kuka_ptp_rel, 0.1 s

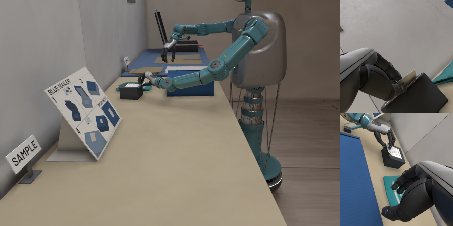R joints 88 40 -80 101 70 -58 21, 552 -104 183, 2 2 -100, 74 67 3, 40, tips 16 19 125, 21 74 125, 4 75 125. L joints 52 27 -55 53 16 23 35, 710 160 88, 70 -44 -56, -48 30 -83, 0, tips 17 -39 124, 21 -51 124, 4 -53 123. Torso joints 294. Base. Camera 457 1846 503, 5 -94 -34, -100 -4 -2

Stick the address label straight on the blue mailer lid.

R: GRIP(39.9)
L: PTP_REL {A1 0.02, A2 0.05, A3 -0.01, A4 0.09, A5 0.01, A6 -0.07, A7 0.02}
